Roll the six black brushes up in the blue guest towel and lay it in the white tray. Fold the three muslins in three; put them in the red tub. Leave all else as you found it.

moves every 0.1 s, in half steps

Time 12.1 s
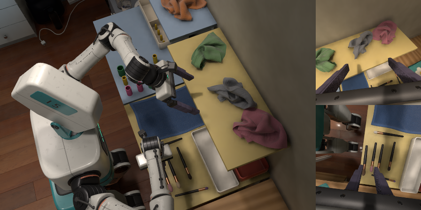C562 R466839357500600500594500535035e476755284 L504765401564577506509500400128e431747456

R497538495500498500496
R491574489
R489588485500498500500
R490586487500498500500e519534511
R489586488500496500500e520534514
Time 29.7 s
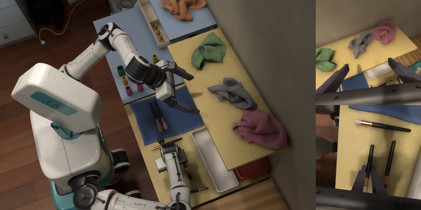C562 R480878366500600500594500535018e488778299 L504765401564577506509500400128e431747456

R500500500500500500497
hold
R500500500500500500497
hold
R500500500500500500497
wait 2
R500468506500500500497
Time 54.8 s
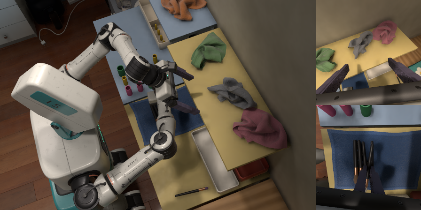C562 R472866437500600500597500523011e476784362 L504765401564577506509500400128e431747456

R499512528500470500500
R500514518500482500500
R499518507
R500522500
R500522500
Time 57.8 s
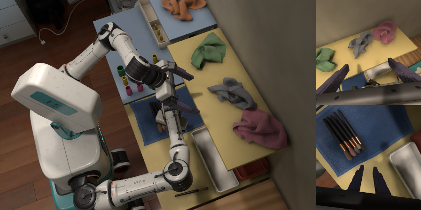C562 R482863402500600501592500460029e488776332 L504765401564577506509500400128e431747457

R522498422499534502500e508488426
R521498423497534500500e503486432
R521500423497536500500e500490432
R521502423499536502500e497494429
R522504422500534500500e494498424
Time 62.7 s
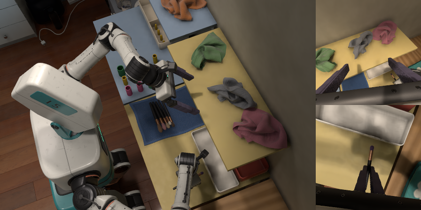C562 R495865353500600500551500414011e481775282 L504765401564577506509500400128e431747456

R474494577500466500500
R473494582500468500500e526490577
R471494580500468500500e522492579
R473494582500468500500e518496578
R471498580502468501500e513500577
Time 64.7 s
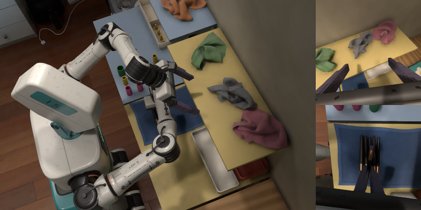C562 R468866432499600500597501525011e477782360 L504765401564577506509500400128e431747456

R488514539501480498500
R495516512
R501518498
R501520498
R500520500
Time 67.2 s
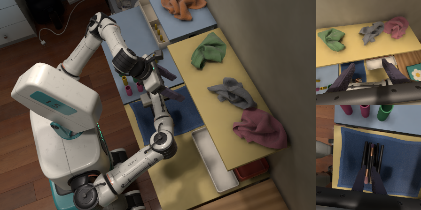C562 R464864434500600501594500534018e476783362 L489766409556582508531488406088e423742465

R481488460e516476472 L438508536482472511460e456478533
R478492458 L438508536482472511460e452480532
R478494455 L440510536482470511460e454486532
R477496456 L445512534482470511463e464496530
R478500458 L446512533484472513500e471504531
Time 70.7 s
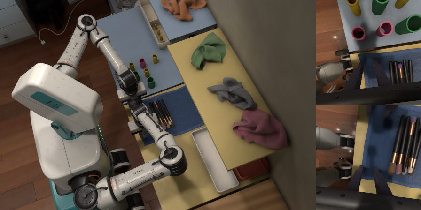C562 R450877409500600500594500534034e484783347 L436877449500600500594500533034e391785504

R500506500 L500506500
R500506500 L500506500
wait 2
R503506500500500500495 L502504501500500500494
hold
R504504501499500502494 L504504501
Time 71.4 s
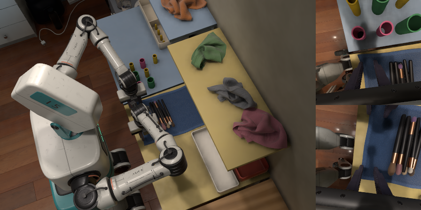C562 R450878409500600501594500534034e484784347 L436878449500600500594500533029e391786504

R506504502 L504504501500500500494
R507506501 L506504502
R504504501500500500494 L503504503500500500494
R507504501 L505504504
R504506501500500500494 L503504503500500500494
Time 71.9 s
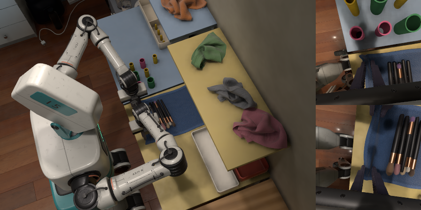C562 R451878409499600500594500534021e484784347 L437878449501600500594500533018e392786504

R504506501 L505504504
R503504500500500500494 L505504504499498502497
R504504501 L506504502
R504506501498500499497 L506504502500500500497
R506506500
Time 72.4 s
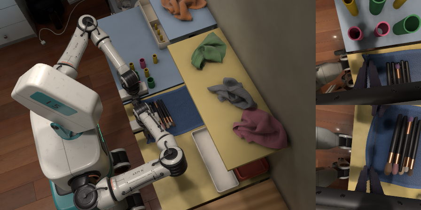C562 R452878410500600500594500534008e484784347 L438878449500600499594500534007e392786504

R506504500500500500497 L505504504
R507506501
L505504504502500501497
R504504501
hold
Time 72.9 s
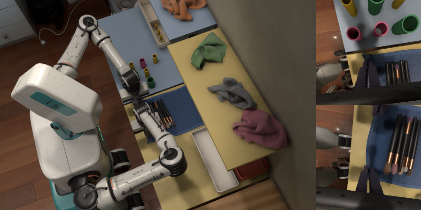C562 R453878410500600500594500534006e484784347 L438878450500600500594500534005e393786504

L503504503
hold
L503504503500500500504
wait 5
R506492500 L503492503
R507478501e500480497 L505478504
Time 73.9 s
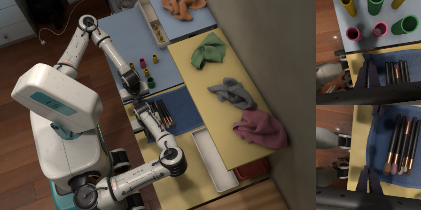C562 R453877410500600500594500534006e484784347 L439877450500600500594500534005e393785504

R509472502 L507470504
R510470503 L510470503
R515474504499500504500 L516472506500500503500
R519476506496500507500 L518476507498500506500e514482493
R522480505496500507500 L520480507496500507500
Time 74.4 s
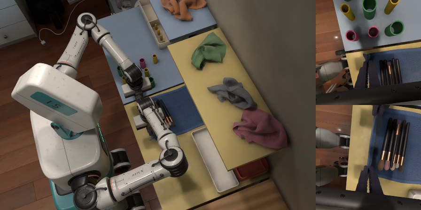C562 R457870411497600499594503534006e485780345 L442869451498600499594503534005e393781504

R525484508498500509500 L522484508498500509500
R525490508497502510500 L523490509498500509500
R526492509495502509500 L526492509497500510500
R526494509495500509500 L526496509497500510500
R526496509497498510500 L528496511497500510500
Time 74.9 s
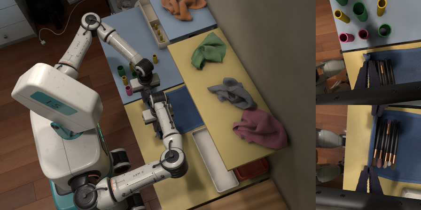C562 R463866414488599496594512533006e485782345 L449866453489599496593512533005e399780501

R526498509498500509500 L528498511497500510500
R528500511498500509500 L526500509498500509500
R526502509496500507500 L526502509498500509500
R528504508496500507500 L528502511496500507500
R528504511496500507500 L528504511498500506500
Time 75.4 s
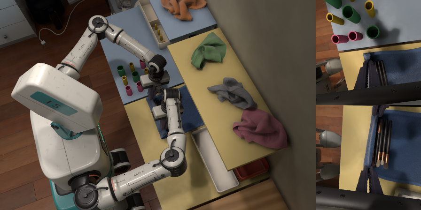C562 R471866416480598493592521533006e484786347 L457866456480598492592521533005e407781498

R528506511498500506500 L526506509499500507500
R528506511498500506500 L527506512499500507500
R528506508498500506500 L528506511498500506500
R528506508498500506500 L528506511498500506500
R529506509499500504500 L526508509499500504500
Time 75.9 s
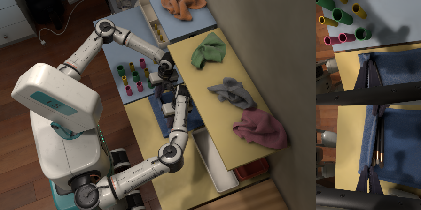C562 R477868418474596491590528533006e482790353 L463868458474596491591527533005e415784493

R529508509499500504500 L528508511499500504500
R526508509499500504500 L525508511499500504500
R516506506 L516504506
hold
hold
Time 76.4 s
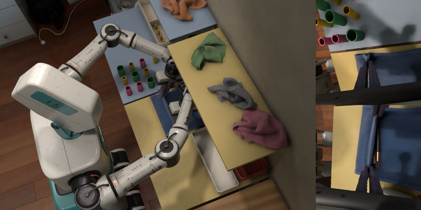C562 R483869421470595490589531533006e479793358 L469869460471595489589531532005e419785490

hold
hold
hold
R503506500501500493500e504490498 L503508503501500496500
R506512502503500487500 L505514504503500490500
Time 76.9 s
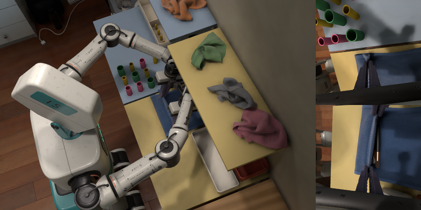C562 R484870421473596490590529533006e479792357 L469870461473596490590529532005e419785490

R504510501506500484500 L503512503506500484500
R503504500507500482500 L503504500507500482500
R503502500507500482500 L503500500508500481500
R504502501506500481500 L503500503507500480500
R504500501506500481500 L503502503507500480500e473486516
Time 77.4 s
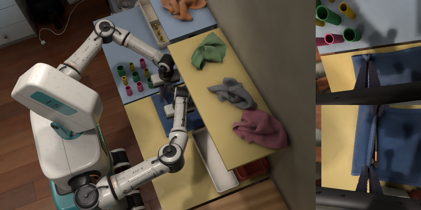C562 R485871421489599496593512534006e482788351 L470871461489599496593512534005e412784495

R503500500507500480500 L502502501506500481500
R503502500507500480500 L502502501507500482500
R503502500507500482516e504478493 L503500503507500482517
R507500501505500488500 L509500502506500487500
R513500503501500493532 L512500505504500493533
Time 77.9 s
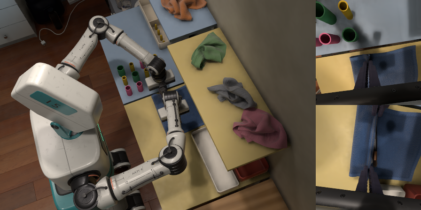C562 R485871421504600502594495534006e484783348 L471871461504600502594495534005e407781498

R516502506501500496500 L516500506501500496500
R515500507501500496540 L516500506501500496522
R515500504501500496528 L515500504501500496500
R513500506501500496500 L513500503501500496500
L509500502
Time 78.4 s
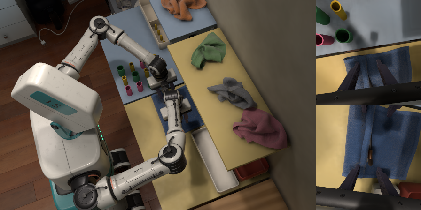C562 R490871423509599503594490534054e483783349 L475871463510599503594490534055e407782498

R502500501
hold
L500500500
hold
R502500501 L502500501
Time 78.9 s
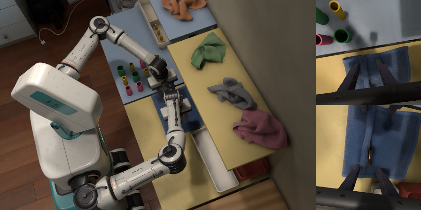C562 R490871423510599503594490534054e483783349 L476871463510599503594490534055e407782498

R509500502503500497500 L507502504501500496500
R515500504504500493500 L515502504504500493500
R516500506503500490500 L516502506504500493500
R515500507502500491500 L516502506502500491500
R516500506502500491500 L516504506502500491500
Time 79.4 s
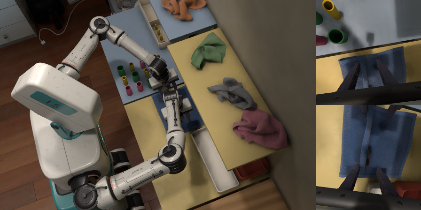C562 R493871424515599506593484533054e483782349 L479872464516599505593483534055e407782498

R517500504504500493500 L515504504504500493500
R516500506504500493500 L515502504504500493500
R516500506504500493500 L515502504502500491500
R515500507502500491500 L513502506502500491500
R516500506501500493500 L513502506502500494500
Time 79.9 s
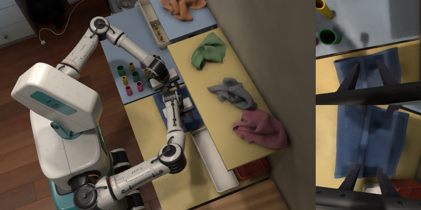C562 R497871425522597508592477533054e483782349 L482872465522597508591476533055e407783498

R515502504502500494500 L513502503502500494500
R515504504502500494500 L513502503502500494500
R515504504502500494500 L512502505502500494500
R515504504502500494500e498496506 L512500505502500494500
R515506504502500494500 L512500505502500494500
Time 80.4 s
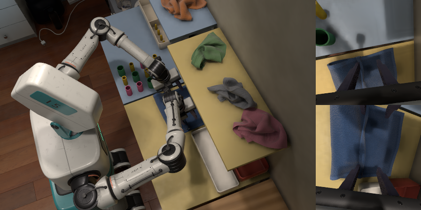C562 R502872427528596510590470532054e483782350 L486873467528595510590470532055e407784498

R512504505502500494500 L512500505502500494500
R506504502 L507502504501500496500
R503502500
L500500500
hold
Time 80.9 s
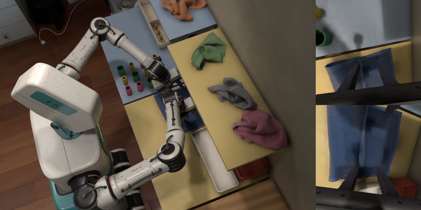C562 R503872428530595511589468532054e483782350 L488873467531595511589467532055e407784498

hold
R494468492502502501500 L500482500
R484438481506504502500 L498466499
R475440458509504505500 L494460492e493476502
R465466433511504509500 L487468484500500503540
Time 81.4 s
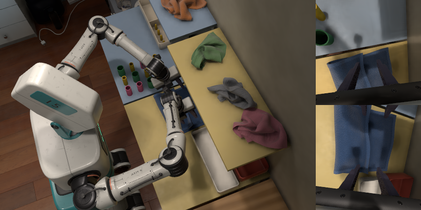C562 R500863423529595514590468529054e485775342 L487867466531594511589467532055e406781498

R464480422511504509500e518470408 L486480473499500504540
R462484421509504508500 L487488463497500503540
R464482419508506509500 L486494461499500504540
R464482419508508512500 L487496460499500504540
R465480418511510515500 L488498458496500507538
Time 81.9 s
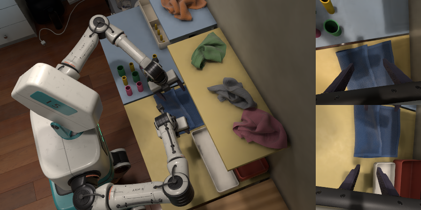C562 R490857401522595522594473521054e488770316 L483864457528596510590471532095e409779497

R466478419511512518500 L488500456495500512500
R466476419511512518500e478496390 L491502455497500513500
R466476419511512518500 L494504455497500513500
R469476419510514516500 L495506456494500513500
R471476420510514516500 L497506461495500512500
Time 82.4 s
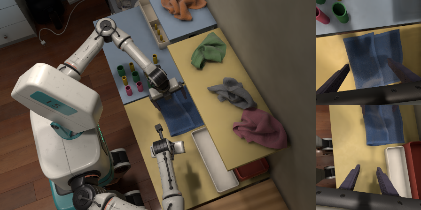C562 R481851379511594531599486507054e482770285 L481864445516598506593483533124e417779491

R472476419511512518500 L499502476496500507500
R474478423510510516500 L499500492
R484486455505506510500
R495496485
hold
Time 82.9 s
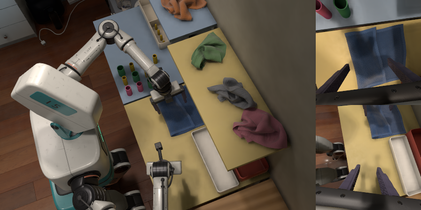C562 R476846364504592538600496499054e469776264 L481864442513599504593486534124e419779489

hold
hold
hold
L505512491499500504503
L511526481497500510500
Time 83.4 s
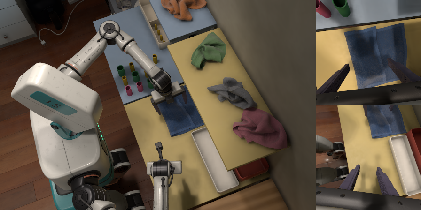C562 R476846364504593537600496499054e469776264 L482866441511599504593489534124e420780489

L512532476496500515500
L512528479495500512500
L508524488496500507500
L503520497499500504500
L500520500e504502495
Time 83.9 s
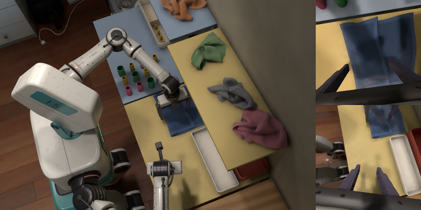C562 R476846364504593537600496499054e469776264 L484873437502600501594498534127e427785483

L500518500499500502500
L500516500499500502500
L500518500499500504500
hold
L500504500500500500500
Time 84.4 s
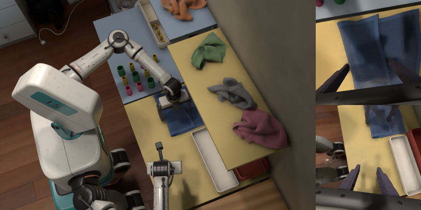C562 R476846364504593537600496499054e469776264 L484877437500600500594500534127e428786482

hold
hold
L498500499500500500497
L496500499
L494500498
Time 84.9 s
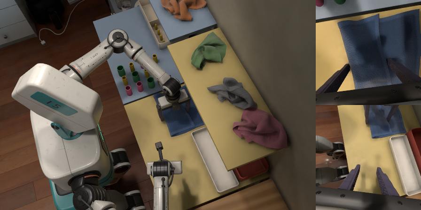C562 R476846364504593537600496499054e469776264 L483877437500600500594500534124e428786482

L494500498500500500497
L494500498
L494500498500500500497
L494500498
L496500499500500500497
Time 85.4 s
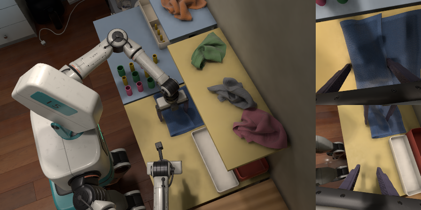C562 R476846364504593537600496499054e469776264 L482877436500600500594499534115e427786483

L494500500
L493500499499500502497
L494500498
L495500496500500500497
L494500498
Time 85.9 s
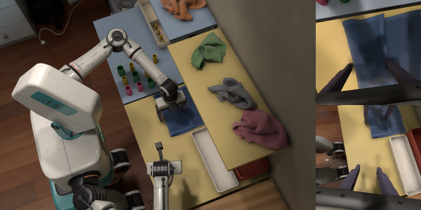C562 R476846364504593537600496499054e469776264 L480877436500600500594500534109e427786483

L494500498500500500497
L494500498
L494500498500500500497
L496500499
L496500499500500500497
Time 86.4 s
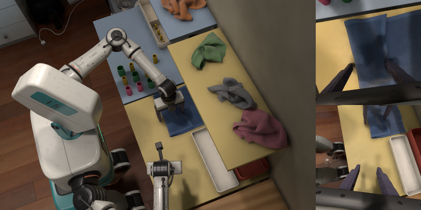C562 R476846364504593537600496499054e469776264 L479877436500600500594500534104e426786484

L494500498
L494500498500500500497
L494500498
L494500498500500500497
L494500498
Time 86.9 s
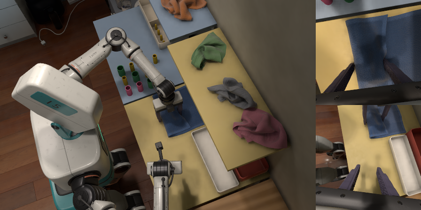C562 R476846364504593537600496499054e469776264 L477877435501600500594499534095e426786484

L496500499500500500497
L496500499
L494500498500500500497
L494500498
L494500498500500500497
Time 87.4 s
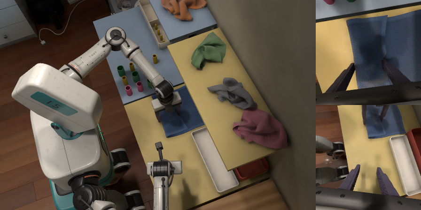C562 R476846364504593537600496499054e469776264 L476877434501600500594499534086e425786485

hold
L499500502499500502497
hold
L500500500500500500497
hold
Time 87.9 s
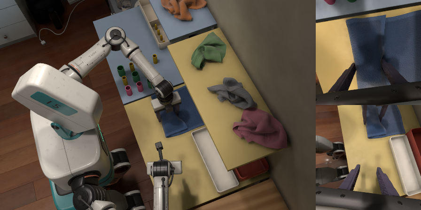C562 R476846364504593537600496499054e469776264 L475877434500600500594500534081e425786485

L500500500500500500497
hold
L500500500500500500497
hold
L500500500500500500497
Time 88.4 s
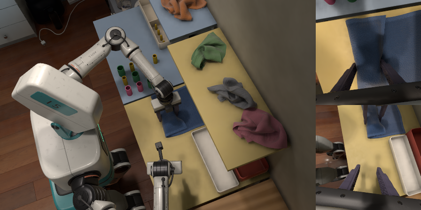C562 R476846364504593537600496499054e469776264 L475877434500600500594500534072e425786485

hold
L500500500500500500497
hold
L500502500500500500497
hold
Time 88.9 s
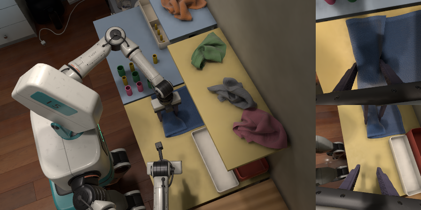C562 R476846364504593537600496499054e469776264 L475877434500600500594500534068e425786485

L500500500500500500497
hold
L500500500500500500497
hold
L500500500500500500497
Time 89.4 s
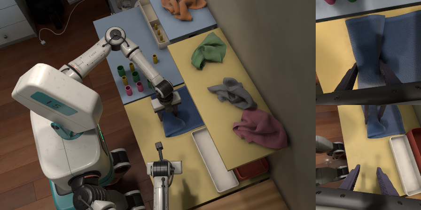C562 R476846364504593537600496499054e469776264 L475877434500600500594500534061e425786485

hold
L500500500500500500497
hold
L500500500500500500497
hold
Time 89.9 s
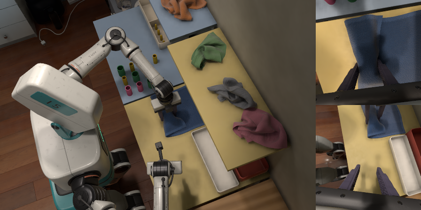C562 R476846364504593537600496499054e469776264 L475877434500600500594500534055e425786485

L500502500500500500497
hold
L500500500500500500497
hold
L500500500500502500497
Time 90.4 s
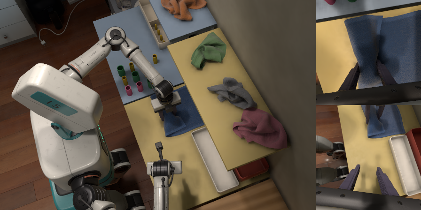C562 R476846364504593537600496499054e469776264 L475877434500600500594500534050e425786485

hold
hold
hold
hold
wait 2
L494498498497500513500
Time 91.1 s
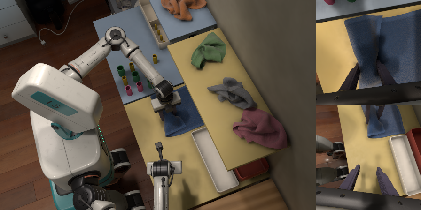C562 R476846364504593537600496499054e469776264 L475877434500600499594500533050e425786485

L485492496492500525500
L480490493491500529500
L478490492490500531500
L481490492490500531500
L481490492490500531500
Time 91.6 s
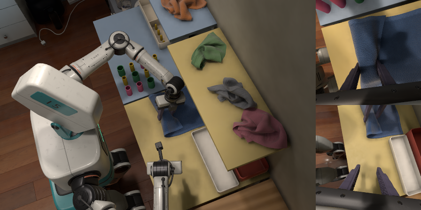C562 R476846364504593537600496499054e469776264 L471875433477597492591525533048e429789481

L480492493490500531500
L481492494489500528500
L482492493489500528500
L482492493490500531500
L482492493490500531500
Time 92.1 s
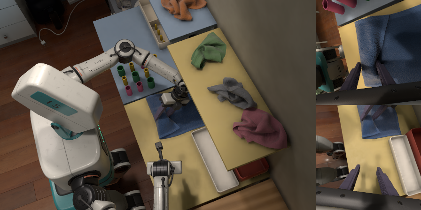C562 R476846364504593537600496499054e469776264 L465872431448584481579555528048e435795473

L481492494491500529500
L481494494491500529500
L481494494491500529500
L480496493490500531500e520528446
L482496493489500528500e523514439
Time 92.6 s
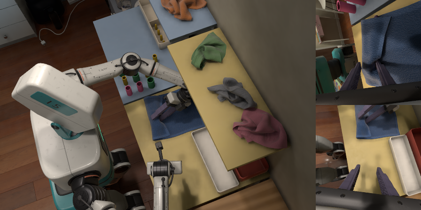C562 R476846364504593537600496499054e469776264 L460870429427563474560577521048e440803461

L491496495494500516500e514500459
hold
hold
hold
L500500500
